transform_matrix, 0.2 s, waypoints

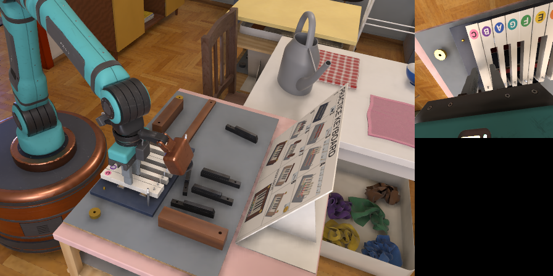R 737 -233 75, 0 0 -100, -12 99 0, 27. Camera 1153 -713 731, -32 70 -64, 88 47 8
matrix: -0.992 -0.125 -0.001 0.737 -0.125 0.992 0.002 -0.233 0.001 0.002 -1.000 0.075; gripper: 0.027

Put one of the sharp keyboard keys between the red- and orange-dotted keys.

matrix: -0.992 -0.125 -0.002 0.782 -0.125 0.992 0.002 -0.209 0.002 0.002 -1.000 0.104
